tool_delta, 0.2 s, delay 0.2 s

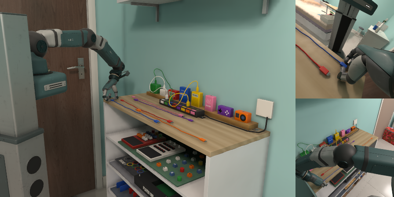R -211 380 1459, 21 95 -22, -72 0 -69, 10, tips 18 29 106, 18 65 108, 7 44 74. Base. Camera 376, 0 24 97, 100 -1 0

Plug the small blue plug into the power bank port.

R500500500500500500491t499505500i501491500m500500499 B500500500
